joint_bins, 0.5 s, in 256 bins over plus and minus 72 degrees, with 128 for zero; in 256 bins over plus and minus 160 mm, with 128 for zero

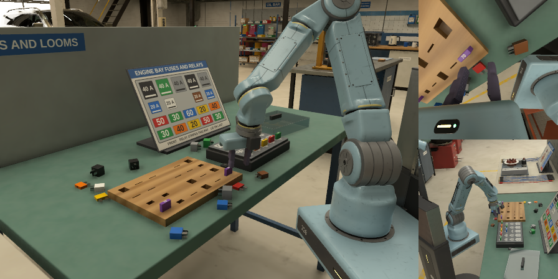R joints 95 28 83 141 -69 54 -87, 326 -166 65, 3 -16 -99, -98 -21 0, 36. Torso joints 481. Base. Camera 576 676 429, -16 -93 -33, -99 17 0

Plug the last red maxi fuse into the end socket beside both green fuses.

120 143 129 125 129 137 85 128 128 128 128 128
